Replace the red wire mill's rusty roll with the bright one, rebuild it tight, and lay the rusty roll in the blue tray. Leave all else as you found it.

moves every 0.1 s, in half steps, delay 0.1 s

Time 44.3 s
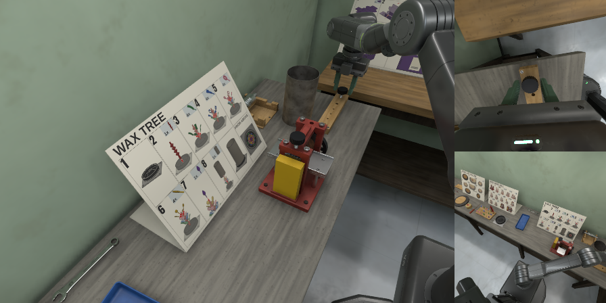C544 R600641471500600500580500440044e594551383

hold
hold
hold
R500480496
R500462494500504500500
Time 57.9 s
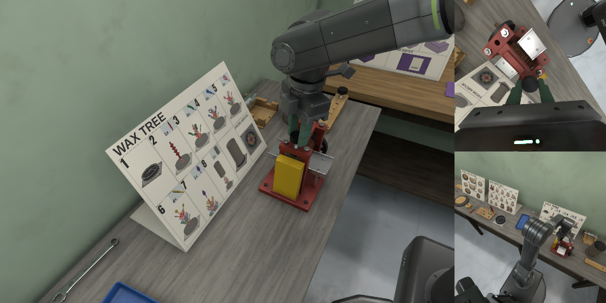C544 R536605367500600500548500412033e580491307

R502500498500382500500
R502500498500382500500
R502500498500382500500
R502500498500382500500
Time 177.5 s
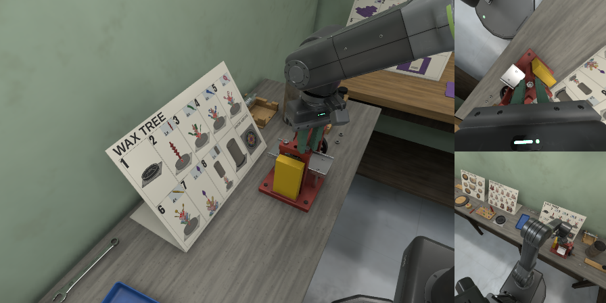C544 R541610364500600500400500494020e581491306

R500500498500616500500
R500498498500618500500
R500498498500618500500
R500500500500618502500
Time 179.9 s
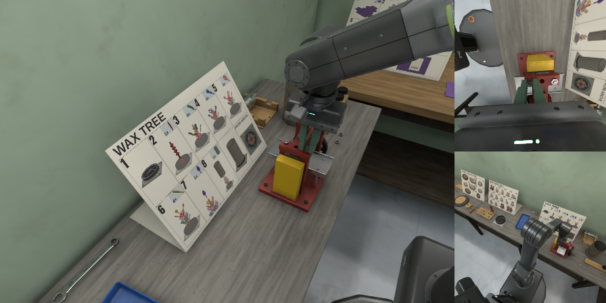C544 R541610364500600500406500533012e581491306

R502500496500384500500
R502500496500382500500
R502500496500382498500
R502500496500382498500
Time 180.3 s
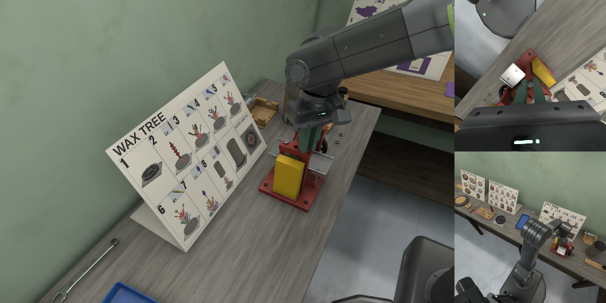C544 R541610364499600500414500449012e581491306

R502500498500382500500
R502500498500382500500
R502500498500382498500
R502500498500382498500
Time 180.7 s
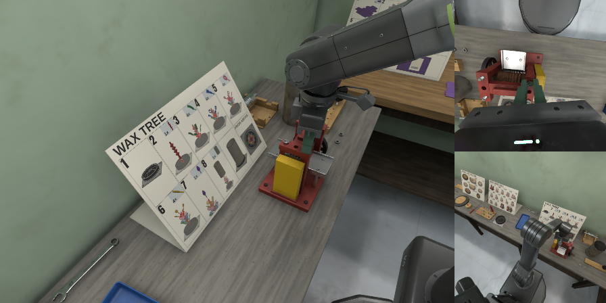C544 R541610364500600500484500401012e581491306

R502500498500382500500
R502500498500384500500
R502500498500384500500
R502500498500382500500
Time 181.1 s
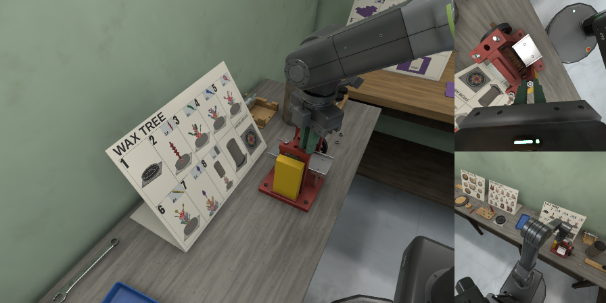C544 R541610364500600500565500424012e581491306

R502500498500382500500
R502500498500382500500
R502500498500382500500
R502500498500382500500
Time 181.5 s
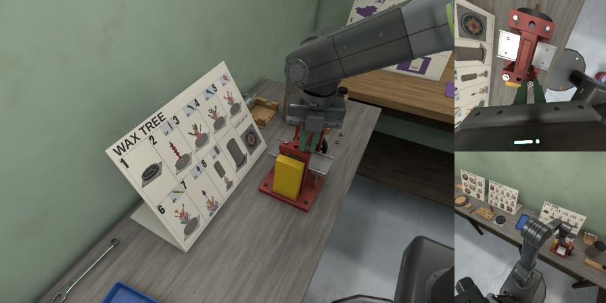C544 R541610364500600500600500501012e581491306

R502500498500408500500
R502500498500454500500
hold
hold
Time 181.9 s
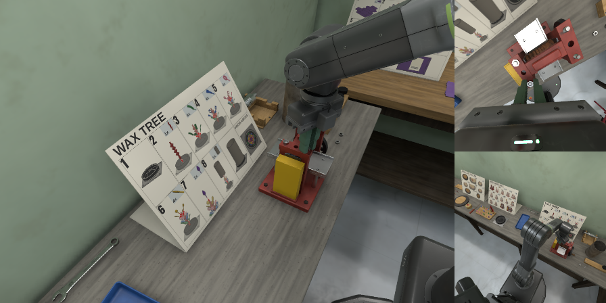C544 R541610364500600500585500552012e581491306

R502500498500502500510
R502500498500502500508
hold
hold
hold
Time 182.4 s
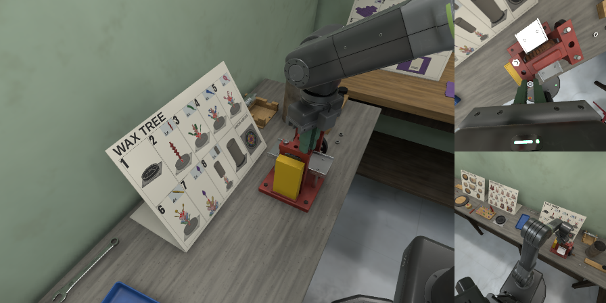C544 R542610364500600500586500552020e581491306

hold
R500498500502508500500
R500498500502548500500
R500498498500592500500
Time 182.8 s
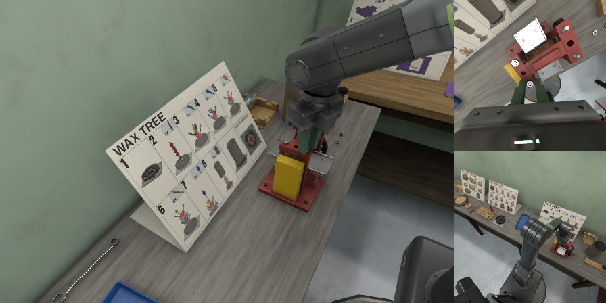C544 R542610364500600500592500539020e581491306

R500500498500614500500
R500500498500618500500
R500498498500618500500
R502498500500616500500
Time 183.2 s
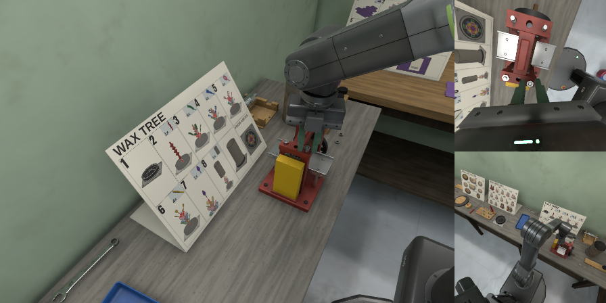C544 R541610364500600500590500455020e581491306

R502500500500616500500
R500500498500618500500
R500498498500618500500
R500498498500618500500
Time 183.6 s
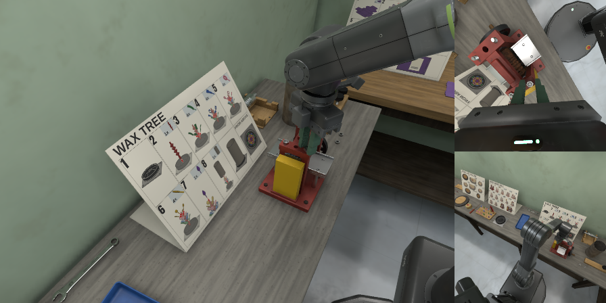C544 R541610364500600500534500406020e581491306

R502500500500618500500
R502500500500618500500
R502500498500618500500
R500498498500618500500
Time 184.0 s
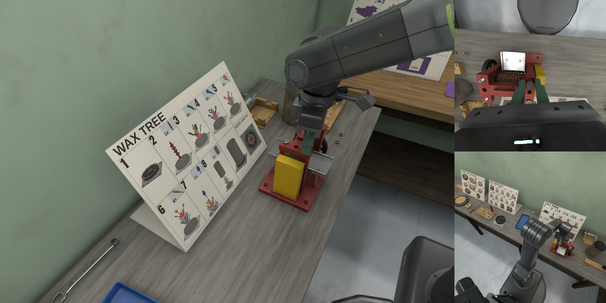C544 R542610364500600500441500420020e581491306

R500498498500618500500
R500500500500616500500
R502500500500616500500
R500498498500618500500
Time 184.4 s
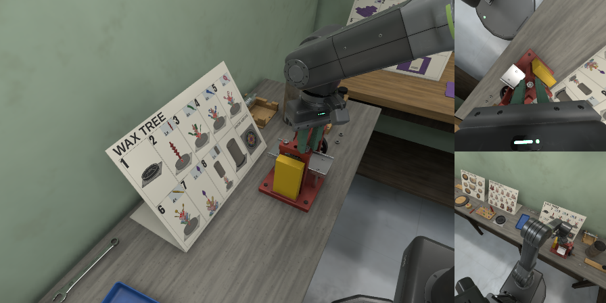C544 R541610364500600500400500493020e581491306

R500498498500618500500
R500500498500618500500
R502500500500618500500
R502500500502618500500
